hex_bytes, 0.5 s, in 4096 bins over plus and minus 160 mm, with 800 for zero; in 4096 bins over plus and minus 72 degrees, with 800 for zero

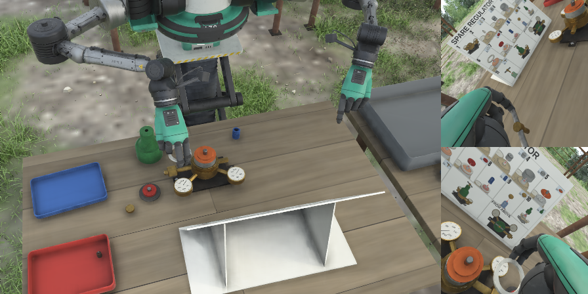R -73 842 687, 0 100 0, 29 0 -96, 54, tips 15 9 124, 24 78 126, 6 78 125, -10 43 56, -22 42 51. L 382 840 857, 0 100 1, 32 -1 95, 43, tips 15 -8 125, 15 -85 125, 6 -45 63, -10 -43 56, -22 -42 51. Base. Camera 982, 3 76 64, 100 -4 0

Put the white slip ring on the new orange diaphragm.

B177A29107FF804801971800800800800800800800800800800800800800800800800800800800800800B69800800800800800800800800800800800800800800800800800800
